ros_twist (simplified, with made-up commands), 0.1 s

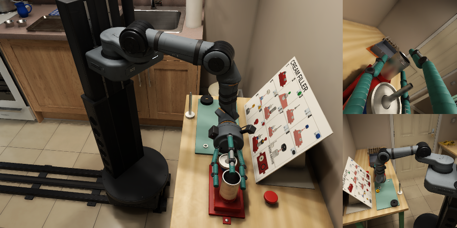R 698 -144 981, 56 -83 1, -1 0 100, 75. Base. Camera 863 -567 1615, -51 55 -66, 75 66 -2

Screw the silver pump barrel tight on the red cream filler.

twist: {linear: {x: -0.047, y: 0.062, z: 0.008}, angular: {x: 0.14, y: -0.03, z: 0.00}}
gripper: {position: 0.075}
cmd_vel: {linear: {x: 0.000, y: 0.000}, angular: {z: 0.00}}
